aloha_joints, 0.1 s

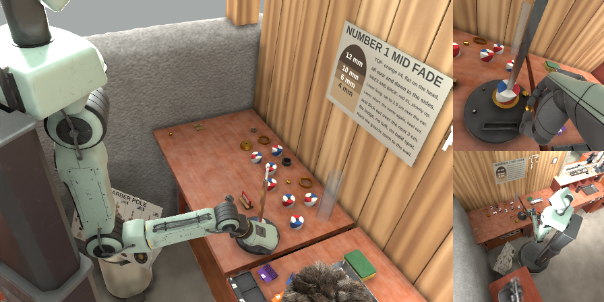R joints 50 -7 108 4 -63 12, 414 -325 790, 18 10 -98, 52 -85 0, 5, tips 23 37 129, 24 70 130, 8 53 78, -13 51 70. Torso joints 672. Base. Camera -323 -575 1836, 68 37 -64, 51 -86 5
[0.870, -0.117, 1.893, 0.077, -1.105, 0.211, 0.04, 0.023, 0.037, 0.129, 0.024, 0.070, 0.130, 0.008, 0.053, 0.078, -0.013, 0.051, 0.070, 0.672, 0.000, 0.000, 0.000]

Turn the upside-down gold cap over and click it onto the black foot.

[0.874, -0.123, 1.880, 0.080, -1.081, 0.214, 0.00, 0.024, 0.046, 0.126, 0.026, 0.061, 0.126, 0.008, 0.054, 0.077, -0.013, 0.051, 0.069, 0.672, 0.000, 0.000, 0.000]
